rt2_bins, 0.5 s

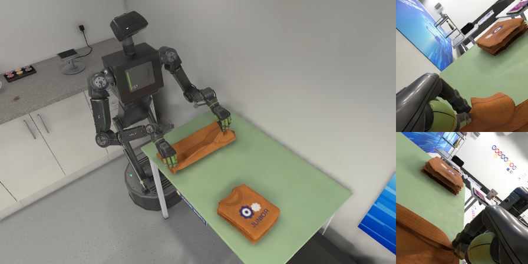R 524 -83 862, 38 0 -93, 93 0 38, 0, tips 13 44 124, 21 49 125, 4 51 126, -13 47 122, -28 49 109. L 524 256 920, 34 1 -94, -94 -1 -34, 0, tips 16 -39 125, 22 -52 126, 8 -50 125, -12 -47 122, -27 -49 109. Base. Camera 1399 -516 1986, -61 41 -68, 60 80 -4

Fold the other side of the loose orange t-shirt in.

0 116 128 127 129 104 127 255 128 128 128 128 128 128 128 128 128 128 128 128 128 128 128 92 128 121 127 107 128 255 128 128 128 128 128 128 128 128 128 128 128 128 128 128 128 128 128 128
